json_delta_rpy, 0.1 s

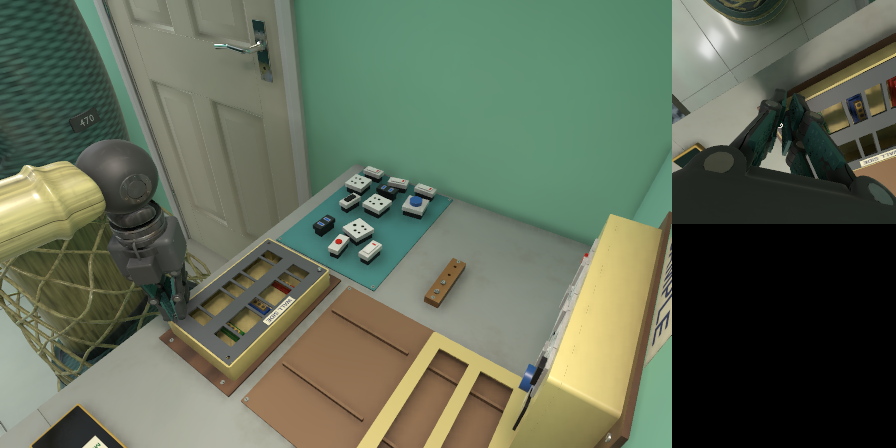R 524 -208 839, -2 2 -100, 87 49 -1, 7. Camera 924 -485 1321, -31 70 -64, 93 37 -4

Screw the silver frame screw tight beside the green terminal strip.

{"arm": {"position": {"x": 3.2, "y": -0.2, "z": 0.0}, "rotation": {"roll": -0.1, "pitch": -0.6, "yaw": -11.2}, "grip": 0.00}}
